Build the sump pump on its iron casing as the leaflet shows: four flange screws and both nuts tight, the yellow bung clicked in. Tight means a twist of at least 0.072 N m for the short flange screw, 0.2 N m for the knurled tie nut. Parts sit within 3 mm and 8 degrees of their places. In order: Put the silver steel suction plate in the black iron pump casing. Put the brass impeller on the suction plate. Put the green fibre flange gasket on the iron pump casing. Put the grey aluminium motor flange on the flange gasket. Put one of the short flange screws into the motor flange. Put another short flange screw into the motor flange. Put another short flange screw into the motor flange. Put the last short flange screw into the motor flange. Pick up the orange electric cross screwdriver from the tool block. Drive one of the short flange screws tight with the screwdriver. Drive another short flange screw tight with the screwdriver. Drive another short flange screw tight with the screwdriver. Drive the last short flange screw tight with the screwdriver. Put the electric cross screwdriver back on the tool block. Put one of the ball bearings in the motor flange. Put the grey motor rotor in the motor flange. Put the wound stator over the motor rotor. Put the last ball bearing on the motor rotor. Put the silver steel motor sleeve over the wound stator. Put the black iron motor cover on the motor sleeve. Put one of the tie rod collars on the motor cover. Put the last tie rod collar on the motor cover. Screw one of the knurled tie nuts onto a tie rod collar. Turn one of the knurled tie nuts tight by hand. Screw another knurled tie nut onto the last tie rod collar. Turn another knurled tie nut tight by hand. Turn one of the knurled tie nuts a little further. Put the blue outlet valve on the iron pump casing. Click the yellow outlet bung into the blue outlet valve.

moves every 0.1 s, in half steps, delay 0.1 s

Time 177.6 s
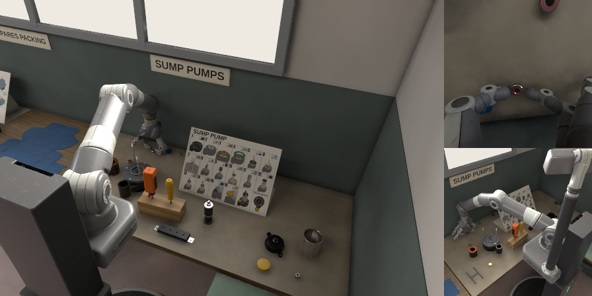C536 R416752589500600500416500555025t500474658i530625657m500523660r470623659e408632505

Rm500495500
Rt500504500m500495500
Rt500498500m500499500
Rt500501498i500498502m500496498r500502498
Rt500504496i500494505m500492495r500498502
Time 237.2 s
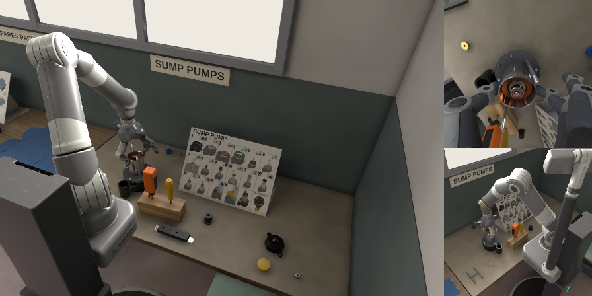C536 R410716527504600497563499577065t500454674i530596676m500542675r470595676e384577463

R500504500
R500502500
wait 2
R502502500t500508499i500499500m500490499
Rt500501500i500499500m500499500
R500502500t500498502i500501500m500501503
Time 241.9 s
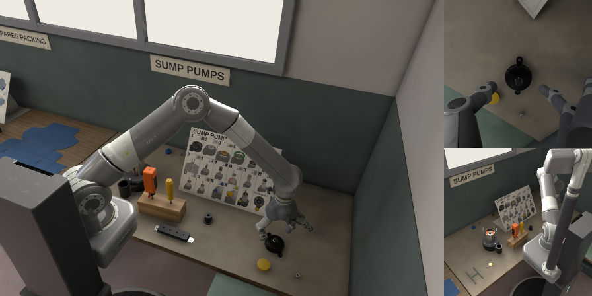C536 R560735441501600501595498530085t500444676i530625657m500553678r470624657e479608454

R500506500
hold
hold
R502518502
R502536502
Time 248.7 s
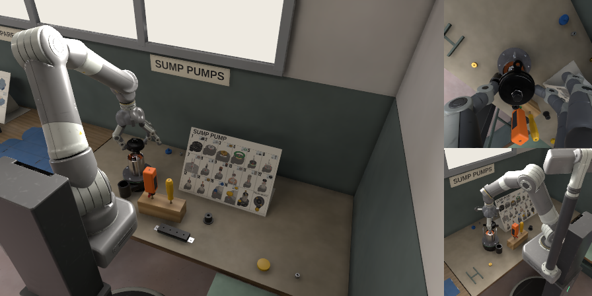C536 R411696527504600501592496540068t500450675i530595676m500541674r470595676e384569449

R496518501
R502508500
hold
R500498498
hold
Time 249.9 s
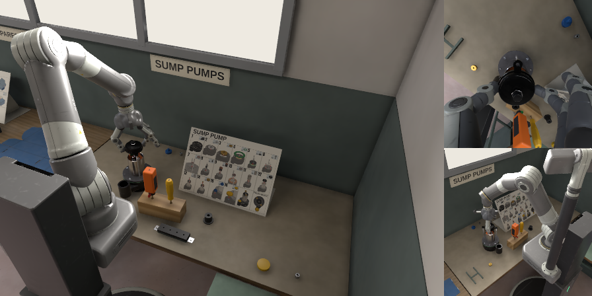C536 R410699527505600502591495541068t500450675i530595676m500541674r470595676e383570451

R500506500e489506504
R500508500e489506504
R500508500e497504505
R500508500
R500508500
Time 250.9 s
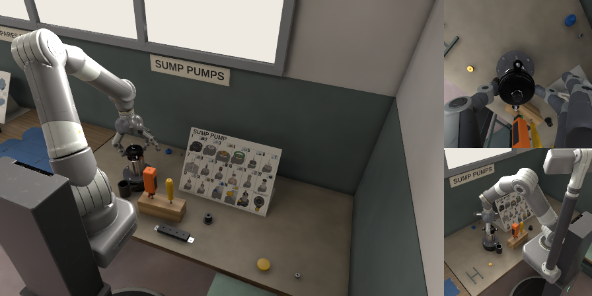C536 R410705527505600502591495540068t500450675i530595676m500541674r470595676e380573455

R500508500
R500508498
R500510498
R500508500
R500508500
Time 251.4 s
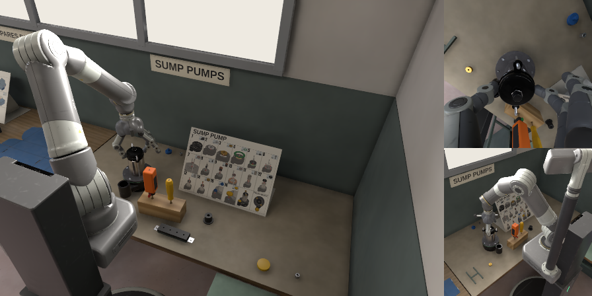C536 R410708527505600502591495541068t500450675i530595676m500541674r470595676e380574457

R500506500
R500506498
hold
R500498500
hold
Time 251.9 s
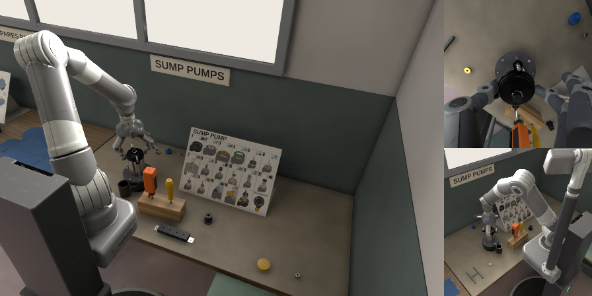C536 R410709527505600502591495541068t500450675i530595676m500541674r470595676e380575457

hold
hold
hold
hold
hold
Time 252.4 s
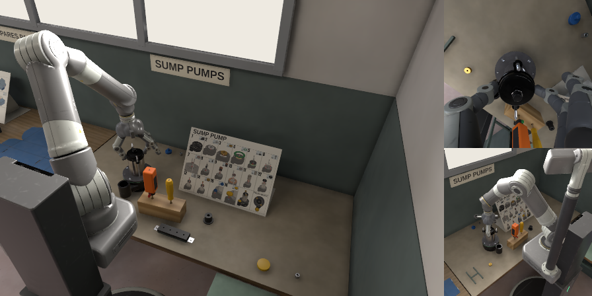C536 R410710527505600502591495541068t500450675i530595676m500541674r470595676e380575457

R500500498t500511499m500486497
Rt500504500m500495500
R500498500t500499500m500501501
Rt500498500m500502503
Rt500497500m500503503
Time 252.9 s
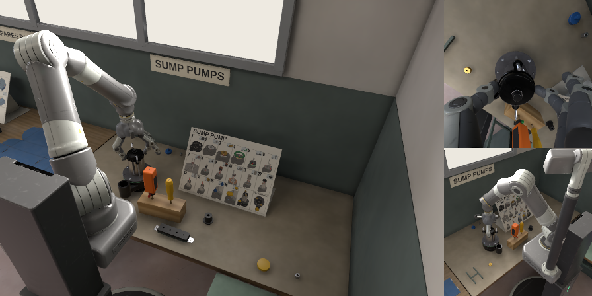C536 R410710527505600502591495541072t500448676i530595676m500543676r470595676e380575457

Rt500496500m500503502
Rt500494500i500514492m500508501r500514492
Rt500496500i500519489r500517491
Rt500498500i500520488m500506500r500516490
Rt500501500i500516489r500516489
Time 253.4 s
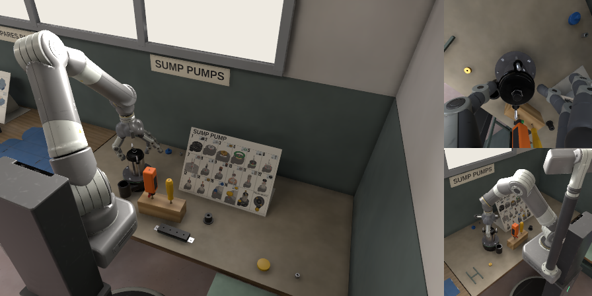C536 R410710527505600502591495541085t500443676i530613666m500552678r470611668e380575457

Rt500501500i500511492m500502500r500513490
Ri500507494
Rr500504496
Rr500502498
R500496500i500501499r500502498
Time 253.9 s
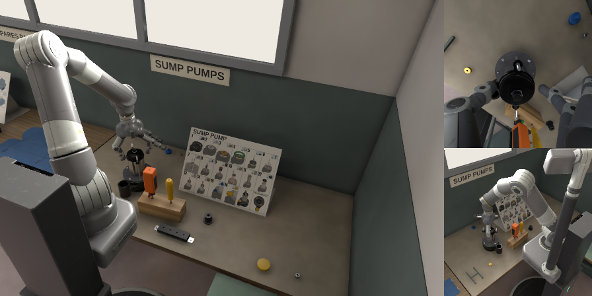C536 R410710527505600502591495541086t500444676i530624658m500553678r470622659e380575457

R500484500r500504496
R500470500
R502458498
R502454498
R500462500
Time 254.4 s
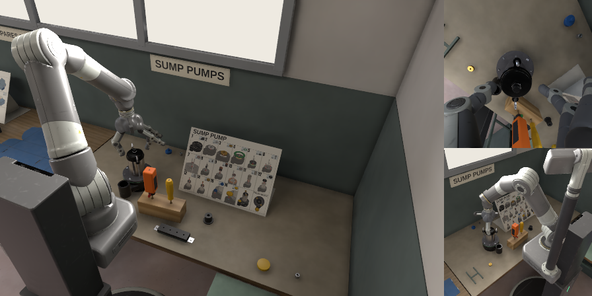C536 R410701527505600502591495541086t500444676i530624657m500553678r470622659e382571452

R500476500
R500488502500500498500
hold
R500500500
hold
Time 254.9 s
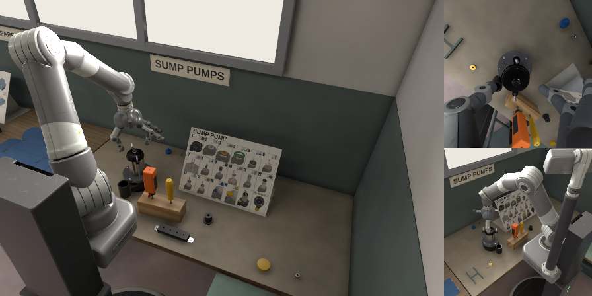C536 R410698527506600502591494540086t500444676i530624657m500553678r470622659e382570449

hold
R504492503500490500500t500504500m500496500r500502498
R508482512500478500500t500512493m500488492
R517478526498462500500t500512492m500488491
R527482540498444498500t500512489m500487485r500503497
R535492552498436498500t500513487m500488488
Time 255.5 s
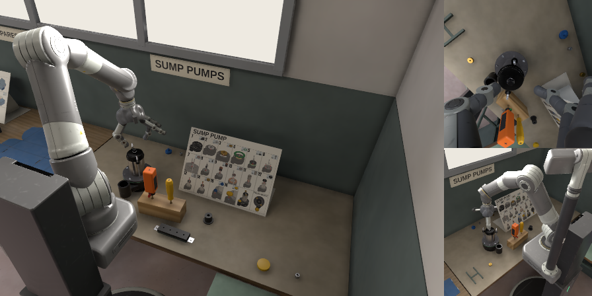C536 R414694533506600503576494565059t500457668i530624657m500539668r470621660e386570452

R540498555498434498500m500489492
R542508555498432498500t500507493m500490497
R541516553500432498500t500503497m500494499
R539522549503432496500t500503500m500495500
R540526547503432496500t500503501e529522540
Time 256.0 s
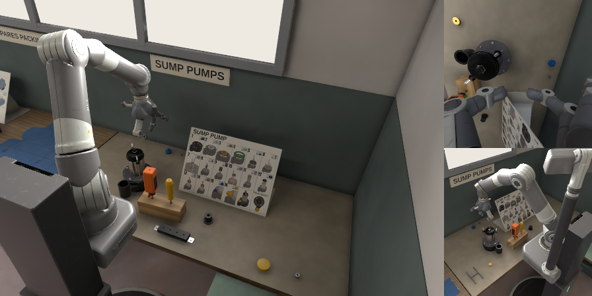C536 R425696548505600506519494598033t500468656i530624657m500525660r470620661e394575464

R538532544503432496500t500504501e533524541
R536538544502432498500t500504501e541526541
R539540542502432498500t500504500m500498499
R539544542504432499500t500506499i500495504m500494497r500501499
R537548542504432499500t500501500i500501500m500498499r500504496
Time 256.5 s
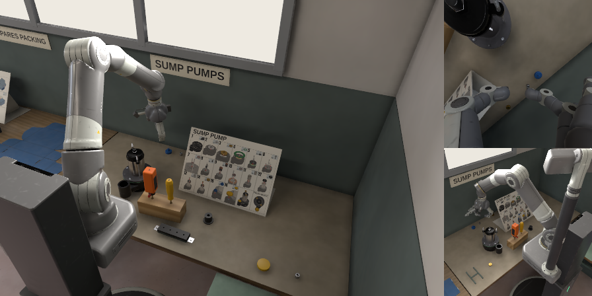C536 R435707560502600509454493589024t500474657i530623658m500521659r470620661e406584476

R537552540504432499500t500500501m500502501
R537556542504432499500t500499501r500505496
R537558542504432499500
R536562544504432499500r500505496
R536566544506432501500
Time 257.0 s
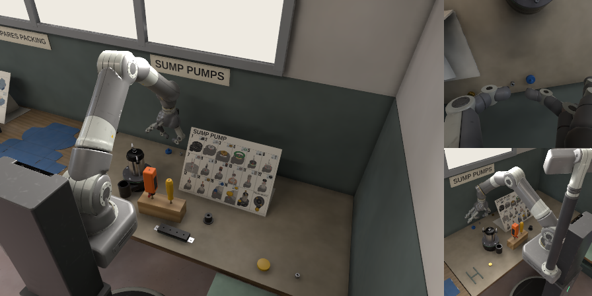C536 R445723572496599511409492541025t500474658i530624657m500523660r470624658e424598487

R534572543506432501500
R533574541504436501500e552586535
R524572535504446501500r500502498
R515564525504456501500
R510548512504472501500
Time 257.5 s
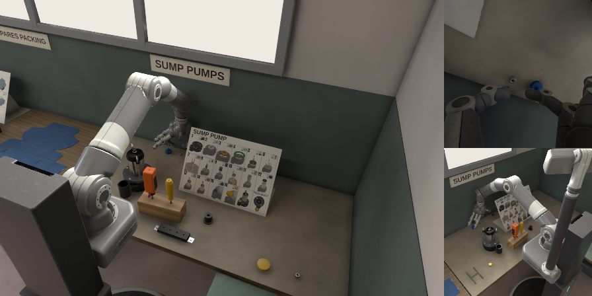C536 R452743583488599509402490486026t500474658i530624657m500523660r470623659e438621496

R505534503502486500500
R500518500
hold
hold
hold
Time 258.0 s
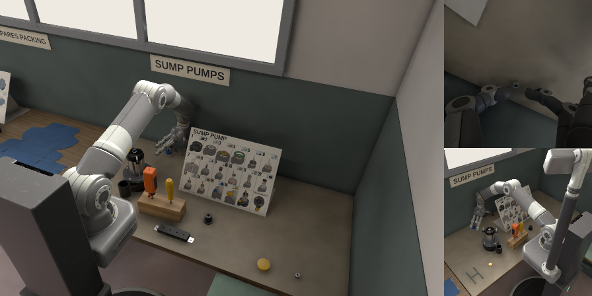C536 R453747583488599509403490480026t500474658i530624657m500523660r470623659e439625497

hold
R500514500502500498500
R500528500
R500530500
R500522500
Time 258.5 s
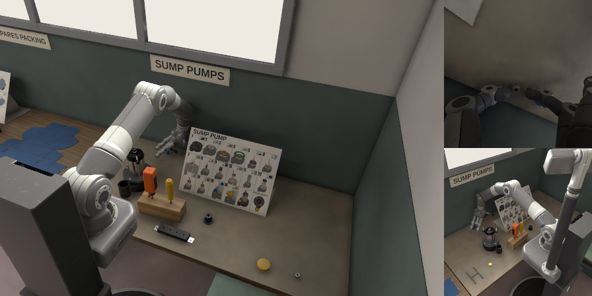C536 R453752583488599510403491480026t500474658i530625657m500523660r470623659e440627498

R500510498
hold
R500502500
hold
Rt500504500m500496500r500502498
Rt500505500m500495500
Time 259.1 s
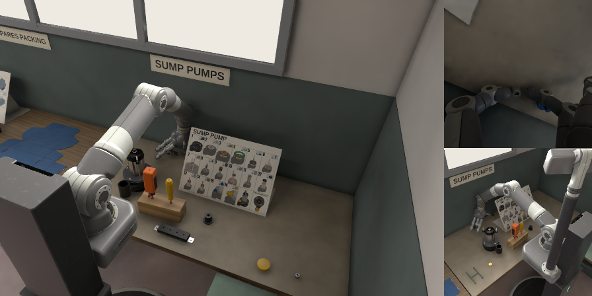C536 R453753583489599510403491480024t500475658i530625657m500523660r470623659e440628498

Rm500495500
Rt500503500m500495500
Rt500503500m500495500
Rm500495500
Rt500500501m500499500
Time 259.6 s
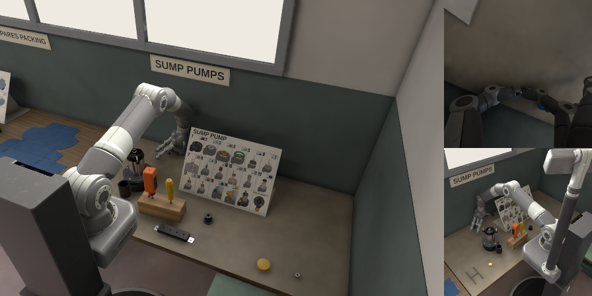C536 R453753583488599510403491480012t500480658i530625657m500515660r470622659e440628498

Rt500500499i500499501m500498498r500502498
Rt500502498i500494505m500494496r500499501
Rt500504497i500493506m500492495r500494505
Rt500504498i500492506m500493497r500492507
Rt500505498i500492506m500493497r500491507
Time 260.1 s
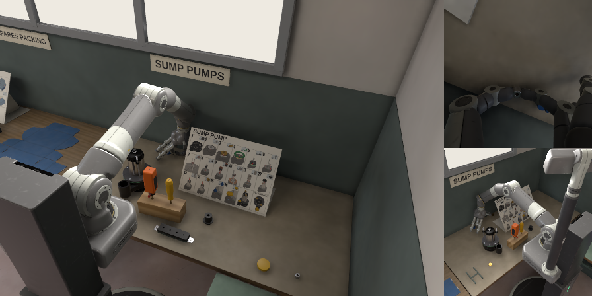C536 R453754583488599510403491480010t500480657i530618662m500514659r470617664e440628498

Ri500492506r500493505
Ri500492505r500495503
Ri500492505r500497502
R500498500i500492505
R500484498i500492505
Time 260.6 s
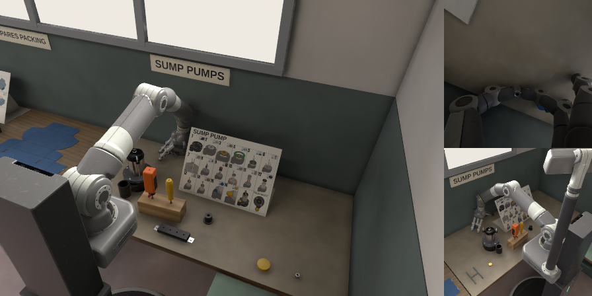C536 R453753583488599510403490480010t500480657i530607670m500514659r470605672e440628498

R499466496i500492505
R497440485500498500500i500492504
R493418472
R488402459500496500500
R482398446500494502500i500497501
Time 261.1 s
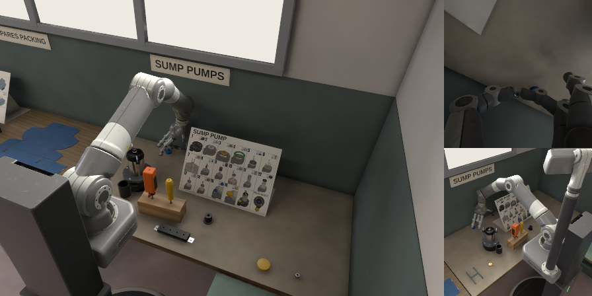C536 R452735577488599511403491478010t500480657i530597675m500514659r470606672e439611491

R480400435498492502500e483404444
R479406431498490502500
R474410427498488502500
R471414421498488502500
R463422417498488502500
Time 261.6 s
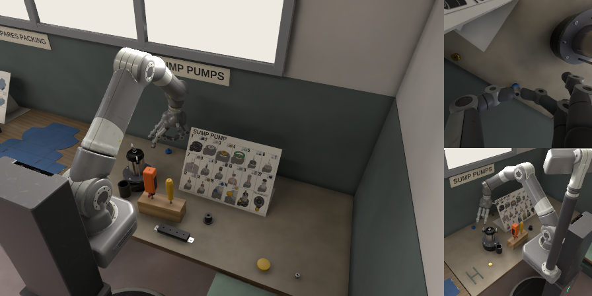C536 R445709558487599510406490469010t500480657i530595676m500514659r470606672e434585472

R456432414496486501500
R445448410495484503500
R439462408497486504500
R430478409498486502500
R426490412498488502500
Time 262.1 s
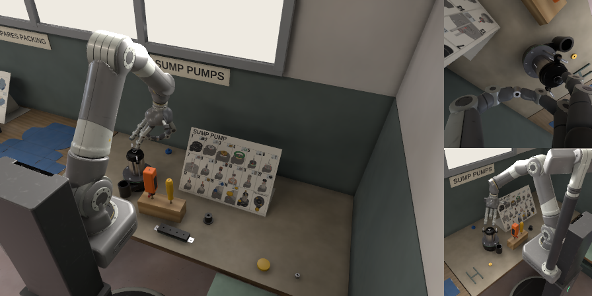C536 R430696533485599507411489456010t500480657i530595676m500514659r470606672e425569450

R430502421498490502500
R440510433
R455516450498496502500
R466518465498498502500
R483520482
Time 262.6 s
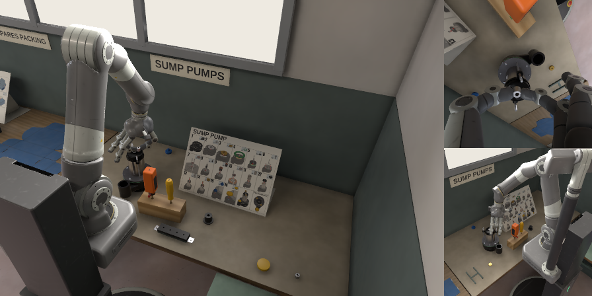C536 R415699516484599506413489452010t500480657i530595676m500514659r470606672e418564440

R495518495
R500512500
hold
hold
hold
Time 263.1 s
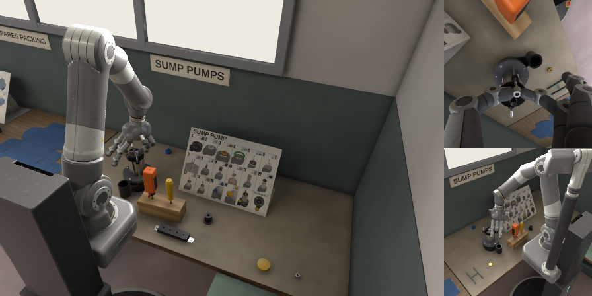C536 R414702515483598505413488452010t500480657i530595676m500514659r470606672e419564442

hold
R500502500
R500506500
R500510500
R500510500
R500510500
R500510500
